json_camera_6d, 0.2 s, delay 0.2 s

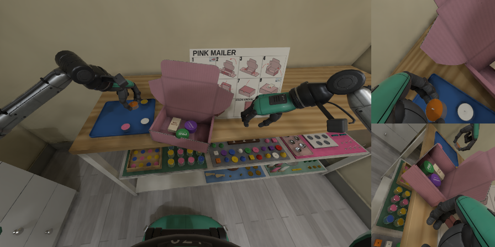R 247 0 446, 5 50 87, -97 -18 16, 31, tips 15 24 124, 24 70 126, 7 70 126, -10 40 66, -22 39 60. L -215 -77 503, -1 65 76, -31 72 -62, 30, tips 16 -27 124, 23 -72 125, 6 -72 125, -10 -42 56, -22 -41 51. Base. Head 0 41. Camera 441, 0 -66 -75
{"right": {"position": [0.247, 0.000, 0.446], "rotation": [-0.241, 0.848, -0.472, -0.969, -0.184, 0.164], "gripper": 0.031, "thumb": [0.015, 0.024, 0.124], "index": [0.024, 0.070, 0.126], "middle": [0.007, 0.070, 0.126], "ring": [-0.010, 0.040, 0.066], "little": [-0.022, 0.039, 0.060]}, "left": {"position": [-0.215, -0.077, 0.503], "rotation": [0.951, 0.239, -0.198, -0.310, 0.720, -0.621], "gripper": 0.030, "thumb": [0.016, -0.027, 0.124], "index": [0.023, -0.072, 0.125], "middle": [0.006, -0.072, 0.125], "ring": [-0.010, -0.042, 0.056], "little": [-0.022, -0.041, 0.051]}, "base": [0.000, 0.000, 0.000], "head": [0.001, 0.719]}

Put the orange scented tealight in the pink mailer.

{"right": {"position": [0.247, 0.000, 0.445], "rotation": [-0.241, 0.848, -0.472, -0.969, -0.184, 0.164], "gripper": 0.031, "thumb": [0.015, 0.024, 0.124], "index": [0.024, 0.071, 0.126], "middle": [0.007, 0.070, 0.126], "ring": [-0.010, 0.040, 0.066], "little": [-0.021, 0.039, 0.060]}, "left": {"position": [-0.108, -0.058, 0.481], "rotation": [0.957, 0.219, -0.189, -0.289, 0.721, -0.630], "gripper": 0.016, "thumb": [0.016, -0.040, 0.120], "index": [0.023, -0.065, 0.123], "middle": [0.006, -0.066, 0.123], "ring": [-0.011, -0.042, 0.056], "little": [-0.021, -0.041, 0.051]}, "base": [0.000, 0.000, 0.000], "head": [-0.002, 0.719]}
